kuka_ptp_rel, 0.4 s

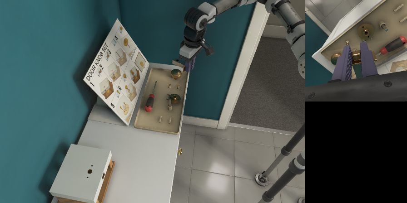R joints 39 107 -85 113 -72 87 -105, 656 152 215, 0 1 -100, 0 100 1, 15. Torso joints 655. Base. Camera 308 869 926, 39 -51 -76, -81 -59 -1

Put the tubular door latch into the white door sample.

PTP_REL {A1 -0.33, A2 -0.02, A3 -0.21, A4 -0.25, A5 -0.06, A6 0.01, A7 0.03}
GRIP(0.2)
SET_base({forward 14.1, left 16.7, turn_left 2.95})
